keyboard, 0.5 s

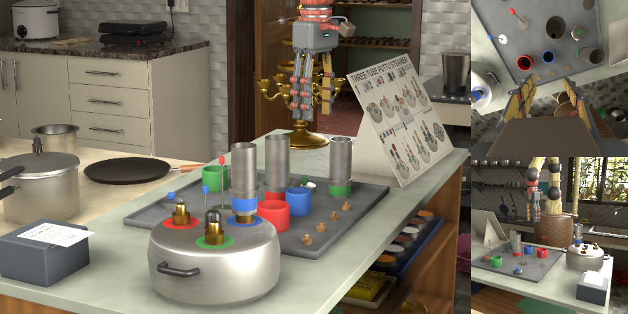R 159 328 1583, 0 100 -1, 70 0 71, 64. Base. Camera 571, 0 26 96, 100 1 0

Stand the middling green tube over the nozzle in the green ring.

> d51 f27 w97 q7
